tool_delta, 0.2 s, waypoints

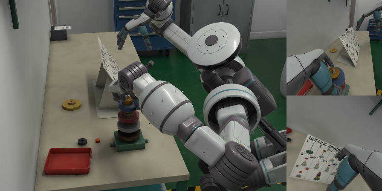R -39 675 1765, 0 100 0, -100 0 9, 119, tips 21 -14 152, 30 130 154, 6 130 154. L -60 759 1358, 25 91 34, 81 -1 -58, 48, tips 21 -10 153, 22 -103 155, 8 -54 84. Camera 961, 0 47 88, 100 0 0

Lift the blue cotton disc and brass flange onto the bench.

R500500500t500500500i500500500m500500500 L518501460500500500485t501481499i502519499m500500497
